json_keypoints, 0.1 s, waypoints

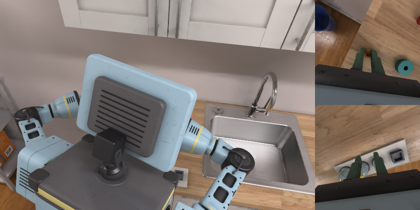R 400 -12 108, 11 2 -99, 12 -99 -1, 31. L 509 424 15, 28 18 -94, 54 -84 0, 18. Base. Camera -195 -261 1040, 64 31 -70, 45 -89 2
{"right": {"points": [386.9, -15.0, 227.5, 396.9, 12.7, 108.4, 403.2, -37.5, 108.1]}, "left": {"points": [475.6, 402.9, 128.6, 519.1, 407.9, 15.3, 498.8, 440.0, 15.2]}, "base": [0.0, 0.0, 0.000]}

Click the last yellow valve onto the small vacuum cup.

{"right": {"points": [456.1, -32.0, 218.5, 453.5, -5.1, 99.0, 443.3, -53.9, 98.6]}, "left": {"points": [475.6, 403.3, 131.4, 516.1, 411.5, 17.9, 501.0, 435.3, 17.7]}, "base": [0.1, -0.2, 0.000]}
